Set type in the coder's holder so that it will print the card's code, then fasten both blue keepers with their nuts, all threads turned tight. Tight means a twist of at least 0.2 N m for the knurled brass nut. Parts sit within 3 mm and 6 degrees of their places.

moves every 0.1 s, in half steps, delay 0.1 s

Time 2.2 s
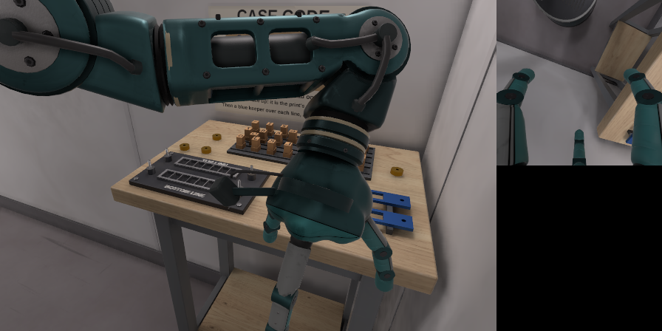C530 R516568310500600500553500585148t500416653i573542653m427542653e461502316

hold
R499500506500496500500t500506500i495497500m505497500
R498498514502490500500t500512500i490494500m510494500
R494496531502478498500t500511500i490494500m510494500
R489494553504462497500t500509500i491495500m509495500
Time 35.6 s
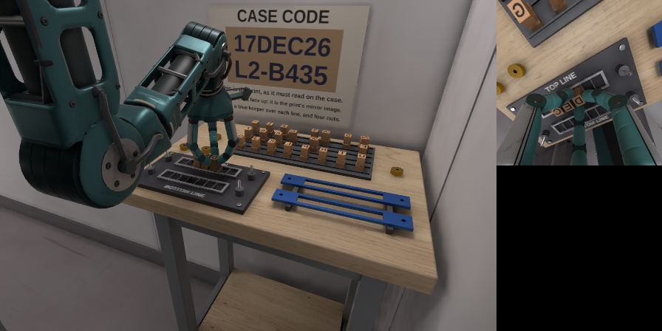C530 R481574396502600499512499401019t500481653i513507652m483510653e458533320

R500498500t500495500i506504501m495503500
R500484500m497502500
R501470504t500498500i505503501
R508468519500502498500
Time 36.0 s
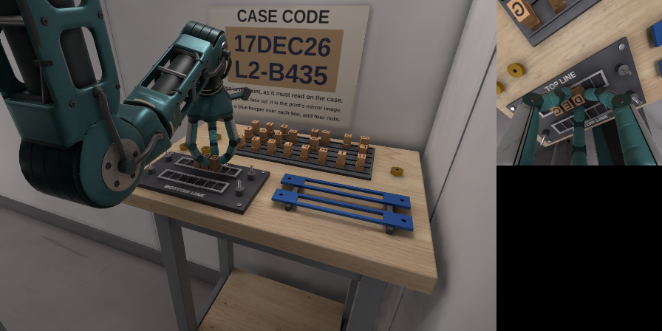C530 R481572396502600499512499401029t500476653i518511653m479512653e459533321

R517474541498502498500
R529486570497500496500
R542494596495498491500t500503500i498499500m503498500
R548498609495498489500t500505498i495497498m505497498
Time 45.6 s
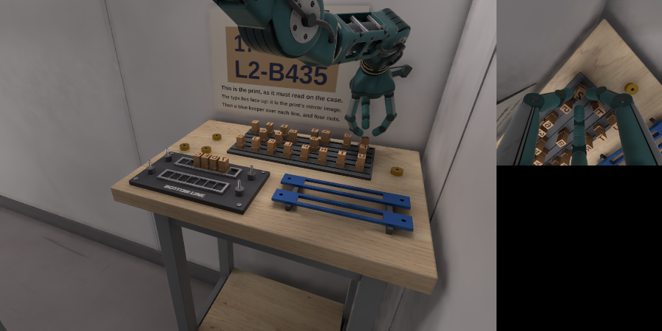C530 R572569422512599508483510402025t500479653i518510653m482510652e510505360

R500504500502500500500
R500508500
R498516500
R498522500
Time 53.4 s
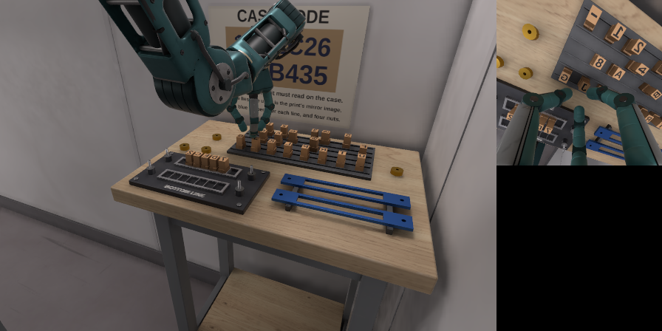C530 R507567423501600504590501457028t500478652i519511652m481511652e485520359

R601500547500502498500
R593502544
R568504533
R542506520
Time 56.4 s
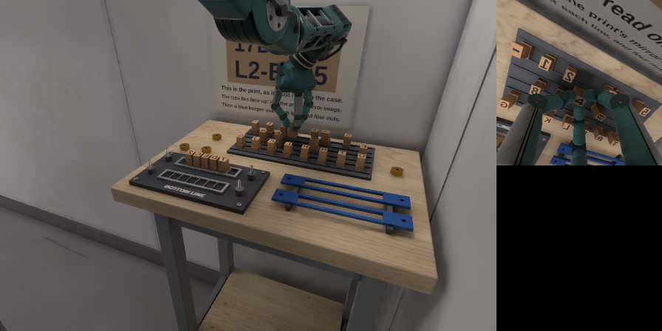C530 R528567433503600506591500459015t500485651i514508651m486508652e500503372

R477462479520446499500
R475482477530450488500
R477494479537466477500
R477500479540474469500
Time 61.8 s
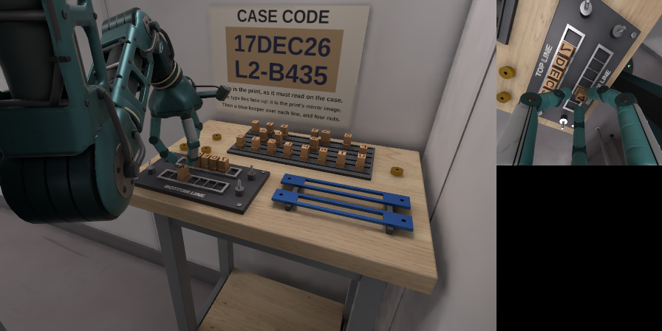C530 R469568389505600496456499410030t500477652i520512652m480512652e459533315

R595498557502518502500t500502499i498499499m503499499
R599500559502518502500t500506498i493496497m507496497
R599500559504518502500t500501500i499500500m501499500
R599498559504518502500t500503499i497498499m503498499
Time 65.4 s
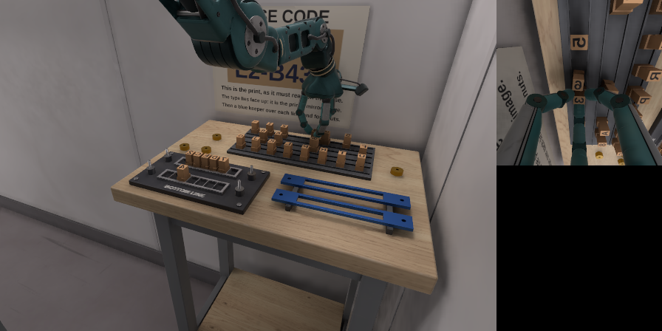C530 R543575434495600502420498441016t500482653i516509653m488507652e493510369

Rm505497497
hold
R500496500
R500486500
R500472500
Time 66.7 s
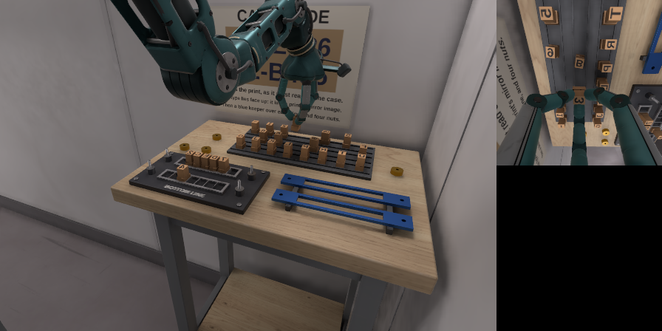C530 R524562423497600502420499440016t500483652i516509653m489507651e478524355

R402502447496498499500
R402502449
R402502449498498500500
R402502447498498500500
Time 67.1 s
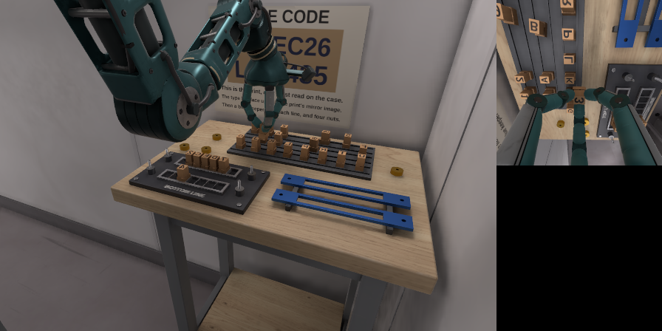C530 R503562412498600501421499439016t500483653i516509653m489506651e467530342

R400502447i486493493m506495497
R400502447498498500500
R402502447
R404502449498498502500
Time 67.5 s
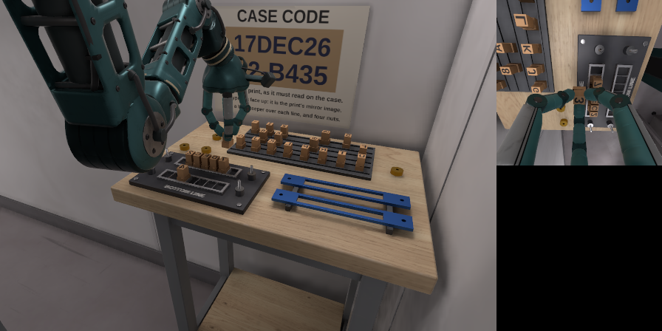C530 R482562401499600501422500438016t500483653i515509653m489507652e460533329

R405502451496498501500i486493492m506495496
R413502454496498499500i486493492m506495496
R434504465498498500500i486493493m506495497
R458506478i486493493m505495497
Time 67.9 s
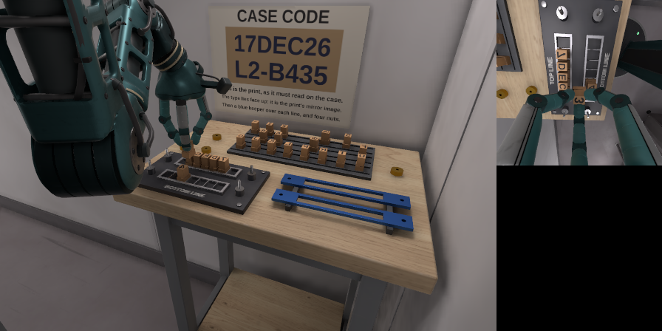C530 R463562390500600499423499436015t500483653i515509652m489506652e459533320

R481506489t499509496i487494494m504496498
R494506497t500507497i489495495m503497498
Ri489495495m503497498
Ri489495495m504497498
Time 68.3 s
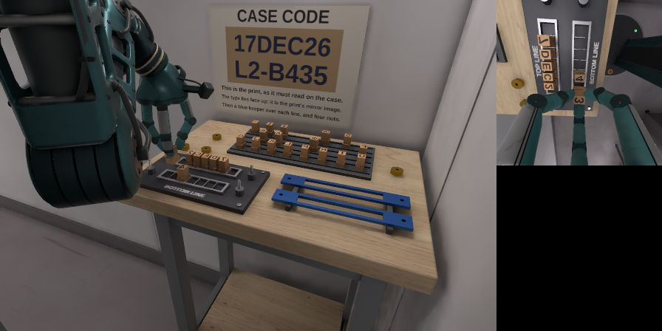C530 R459564388499600499423499436016t500483653i516509653m488507652e459533319

Ri489495495m504497498
Ri489495495m504497498
Ri489496495m504497498
R500504500i489496495m504497498
R500510500500500498500i489496495m504497498
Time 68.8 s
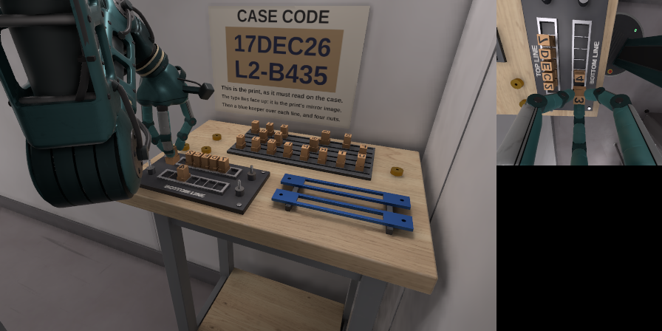C530 R459564389499600499423499436016t500483653i516509653m488507652e459533319

R500522498i489496495m504497497
R500532498i489496495m504497497
R500536500i489496495m504497498
R500534500502502498500i489496495m504497498
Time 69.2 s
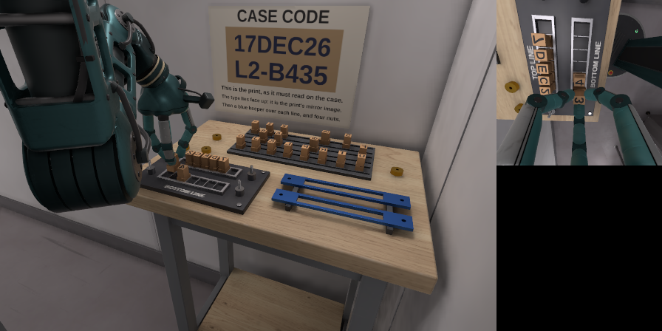C530 R459570388500600499423499436016t500483653i516509653m488507651e460533317

R500526500i489496495m504497498
R500516500500500500500i489496495m504497498
R500508500i489496495m504497498
Ri489496495m504497498
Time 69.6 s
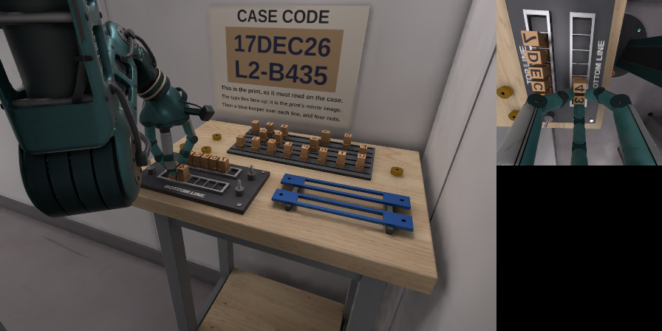C530 R459574388500600499423500437016t500483653i516509653m488507652e460533316

Ri489496495m504497498
Ri489496495m504497498
Rt500506497i492497496m503498498
Rt500502499i497499499m501499499
R500500500500502500500t500499500i501500500m499500500
Rt500499500m499501500
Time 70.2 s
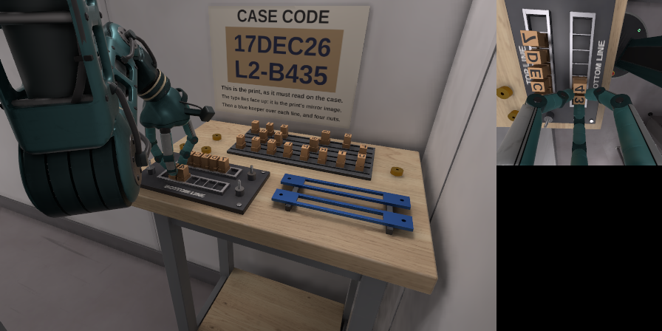C530 R460574388500600499422500437018t500482653i517510653m488507652e460533315

Rt500498500i501501500m498501500
Rt500498500i502501500m497501500
R500498500t500495500i504502500m494504501
R500484500
R504470502t500498500i502501500m495503501
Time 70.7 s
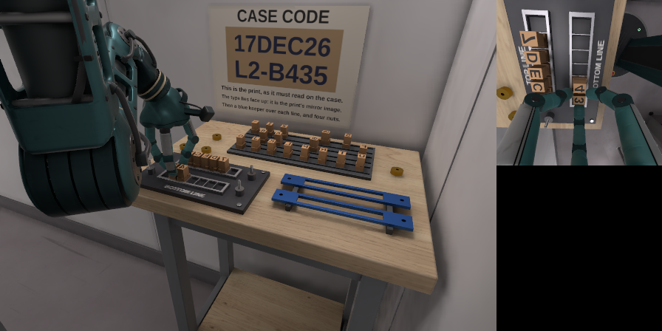C530 R460574388500600499422500437026t500478653i519511653m484509652e460533316

R517468506
R539474513
R569484525
R594494534t500501499i498499499m501499499
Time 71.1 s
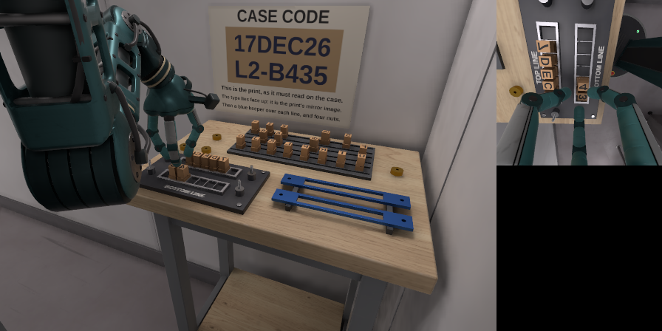C530 R465567390500600499422500437030t500477653i521512653m480511653e459533320

R610500539500502500500t500504499i494497498m506497498
R614500541t500502500i498499500m502499500
R614500541t500503499i496498498m503498498
R612500541t500500501i501500501m499501501
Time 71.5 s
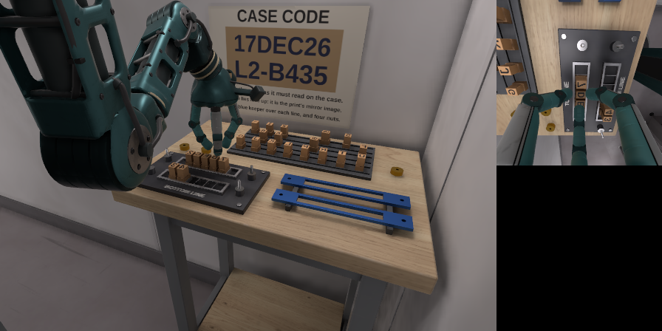C530 R488567399499600499421499438024t500479652i517510652m483510652e461533330

R612500539502502498500
R614500539
R614500541
R614500541
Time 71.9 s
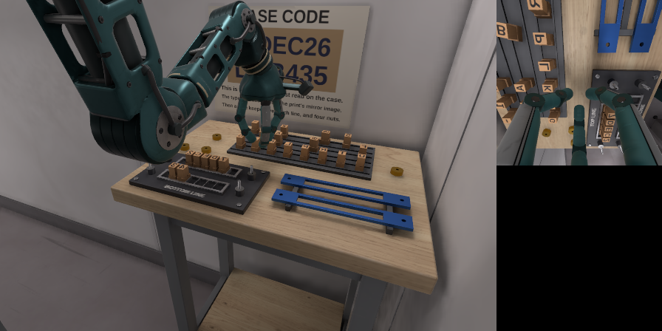C530 R512567407499600499421499439025t500479653i518510653m482510653e471530343

R612500541500502498500
R614498541
R612498541502502498500
R612500541
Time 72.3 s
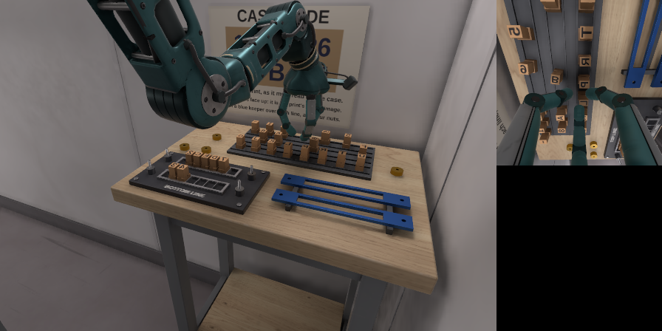C530 R536567416499600499420499440025t500479653i518510653m482510653e486521356

R608502540
R598502537
R573504528
R546506518502502498500
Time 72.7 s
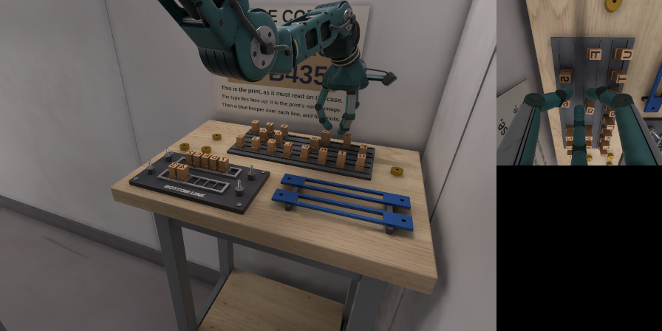C530 R558567424499600499420499440025t500479653i518510653m482510653e501508366

R519506509
R503506504
hold
hold
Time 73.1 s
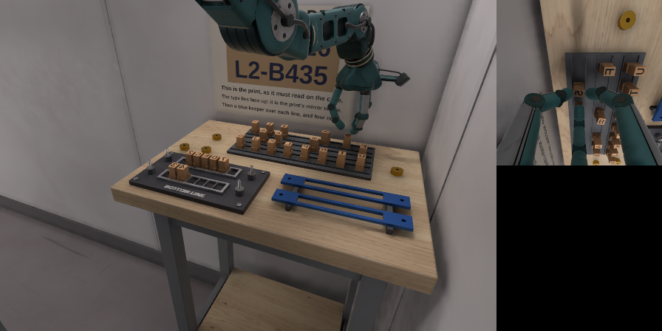C530 R562569426500600500420500441025t500479653i518510653m482510653e503505367

hold
R500500500
hold
R500502500
R500506500
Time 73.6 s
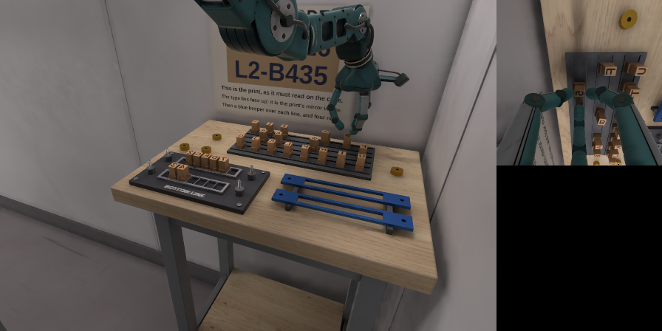C530 R562569426500600500420500441025t500479653i518510653m482510653e503505367

R500512500
R500520500
R500522500
R500520500
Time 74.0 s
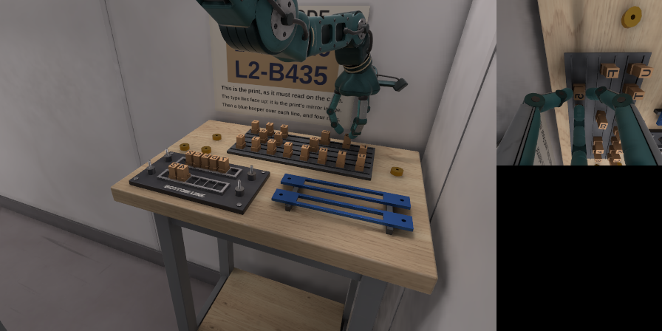C530 R562573426500600500420500441025t500479653i518510653m482510653e503504368

R498514500t500506500i495497500m505497500
hold
R500502500t500506500i495497500
Rt500501499i499500499m505497500
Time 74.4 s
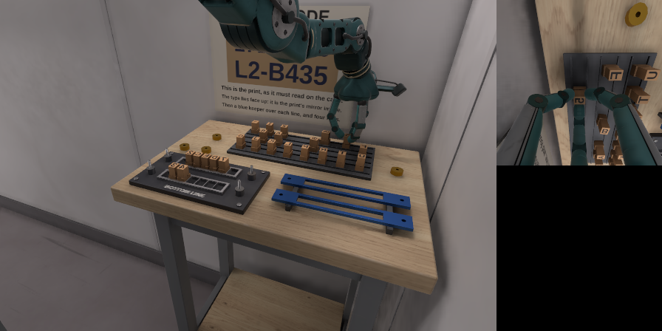C530 R562574426500600500420500441019t500482654i516509654m486508653e503504368

Rt500506497i494496497m504498498
Rt500509495i489494494m508495495
R500502500498500500500
hold
Rt500508497
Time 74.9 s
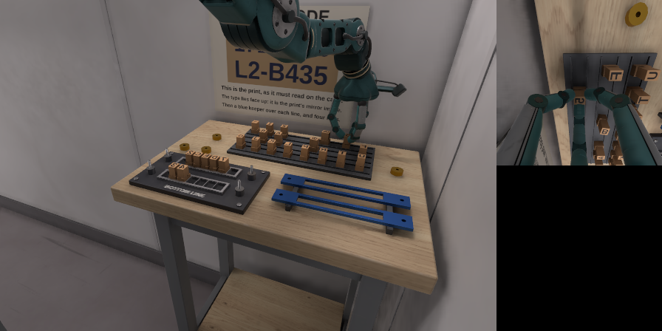C530 R562575426500600500420500441017t500483653i516509653m487507652e504504369

hold
hold
R500488500
R498472500
R498454500
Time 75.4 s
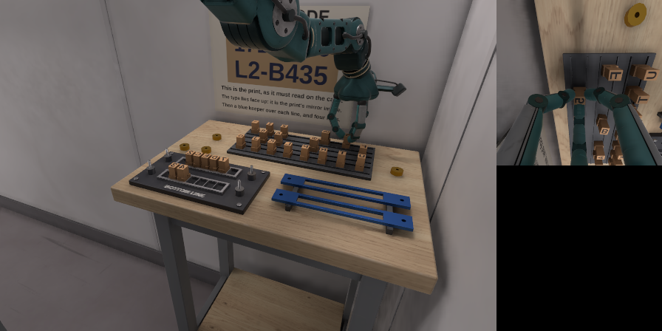C530 R562573426500600500420500441017t500483653i516509653m487507652e503505368

R490446497
R469452490
R442470482
R419486473t500510496i488492494m508495496
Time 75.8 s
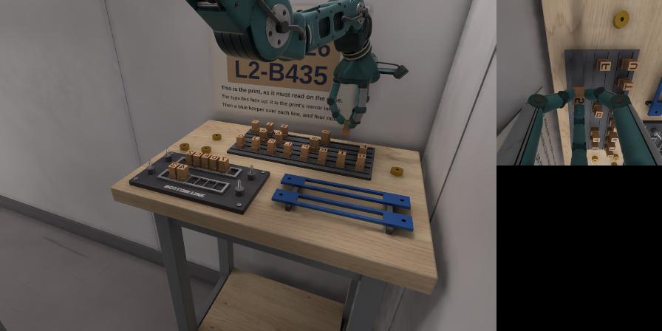C530 R558563424500600500420500441017t500483653i516509653m487507652e497511364

R405496470i487492493m510495495
R397502466t500511495i487491493
R397502466i487491493
R397502466i487491493
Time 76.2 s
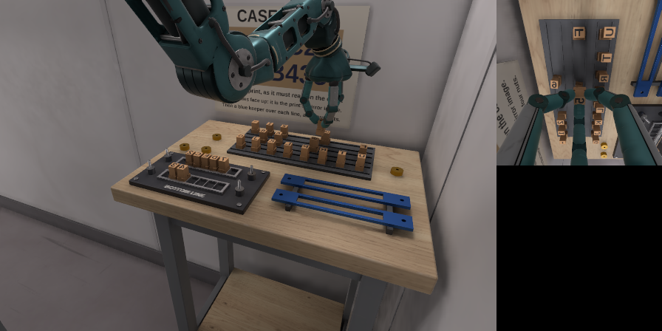C530 R538562418501600500420501441016t500484653i516509653m487507652e483523355

R399502467i487491493
R397502468
R397502468i487491493
R397502466i487491493
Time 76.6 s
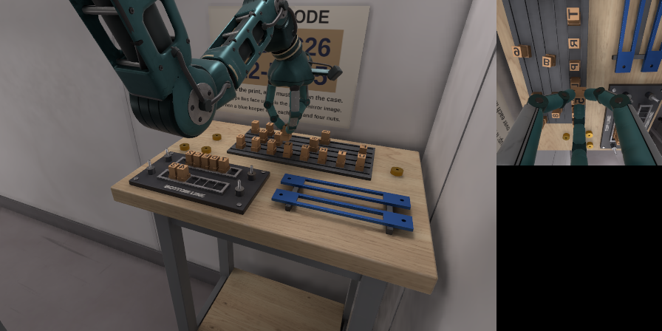C530 R516562411501600500420501441016t500484653i516509653m487507652e471529345

R399502467i487491493
R399500467i487491493m510495495
R399500469i487491493
R397502468i487491493
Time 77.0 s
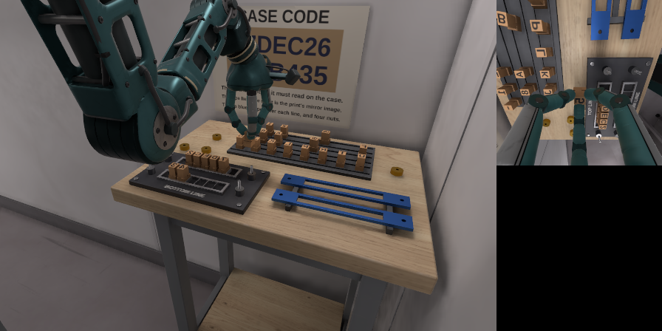C530 R495562403501600500420501441016t500484653i516509653m487507652e462532334

R397502466i487491493m510495495
R399502467498498502500i487491493m510495495
R399502469i487491493m510495495
R403502469i487491493m510495495
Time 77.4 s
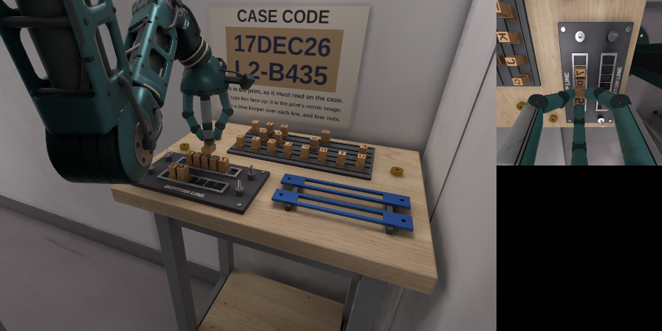C530 R473562396501600500420500440016t500484653i516509653m487507652e459533326

R413502473i487491493m510495495
R436504480i487491493m510495495
R459504489i487491493m510495495
R480504497t501509496i489492494m508496496
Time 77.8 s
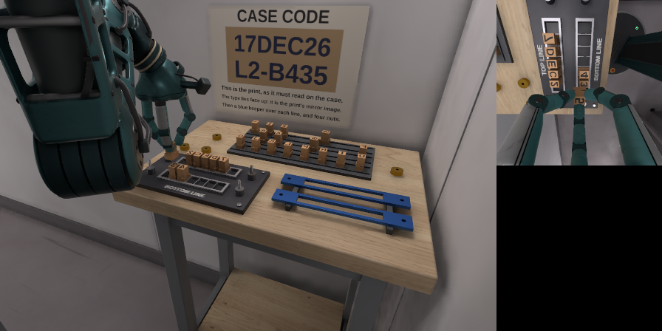C530 R457562391501600500420500440016t500484653i516509653m487507652e458533323

R496504499t500508497i491493495m506497497
Ri491493495m506497497
Ri490492495m506497497
Ri490492495
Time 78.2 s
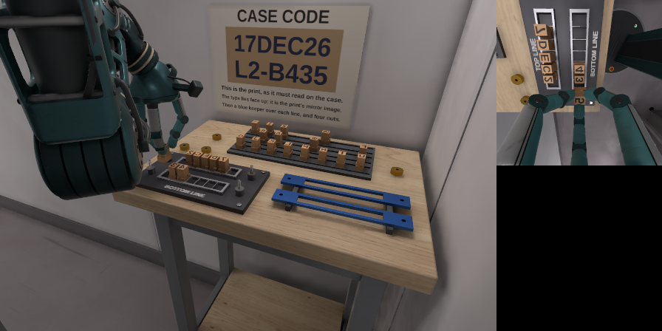C530 R456563390500600499420499440017t500483653i516509653m487508652e458533323

Ri490492495m506497497
Ri490492495
R498504502i490492495m506497497
R498510502500500498500i490492494m506497497
R500522500501500496500i490492494m506497497
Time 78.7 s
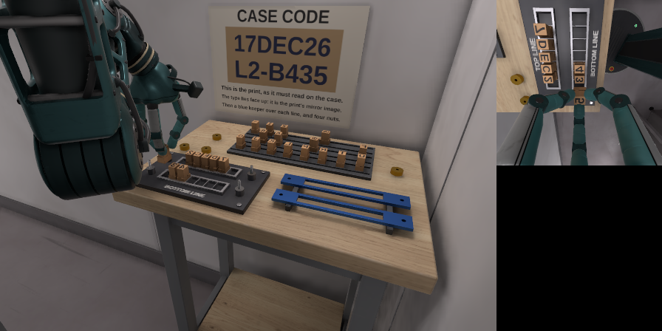C530 R455564391500600499420500440017t500483653i516509653m487508652e458533323

R500532500501500494500i490492494m506497497
R500536500i491492495m506497497
R500534500i491492495m506497497
R500526498i490492495m506497497
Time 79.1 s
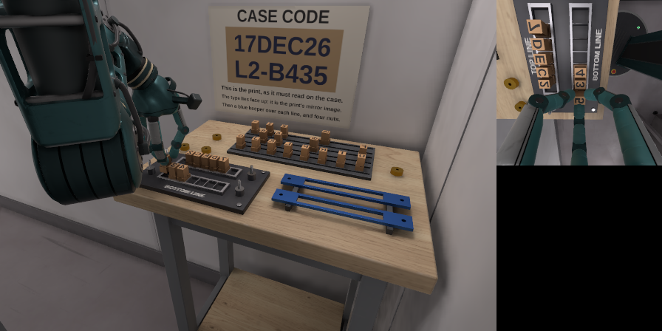C530 R455571391503600499420502440017t500483653i516509653m487508652e459533320

R500518498i490492495m506497497
Rt501509496i490492495m506497497
R500502500i490492495m506498497
Ri490492494m506498497
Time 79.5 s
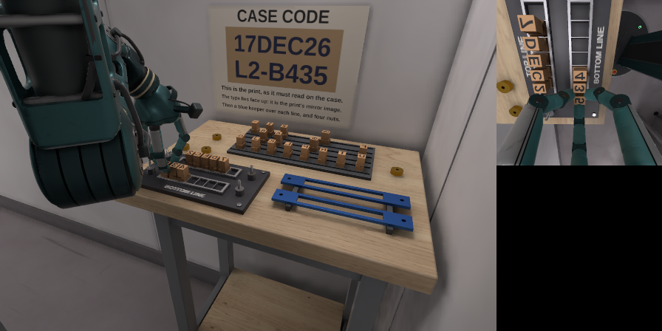C530 R455573390503600499420502440017t500483653i516509653m487508652e459533320

Ri490492494m506498497
Rt500506497i492494496m505498498
Rt500502499i497498499m502499499
Rt500499500i501500500m499500500
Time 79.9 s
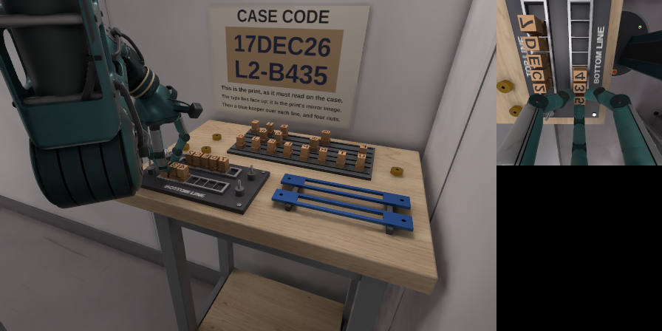C530 R455573390503600499420502440017t500483653i516509653m487508652e459533320

Rt500499500i501501500m499501500
Rt500498500i502501500m498501500
Rt500498500i502501500m498501500
R500498500t500494500i504503500m495503500
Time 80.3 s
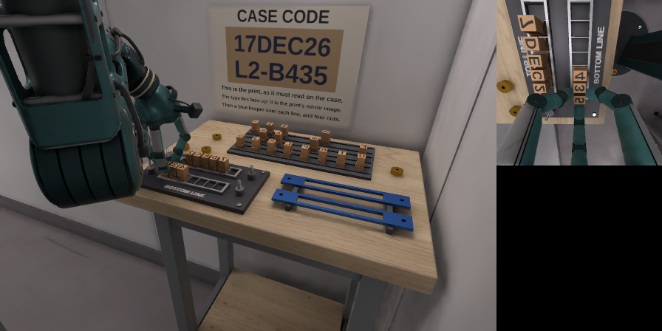C530 R455573390503600499420502440022t500481653i518510653m485509652e459533320

R500484500t500495499i503502499
R502470500502504500500t500497499i501501499
R510466503504518502500m498501500
R523470509507538505500
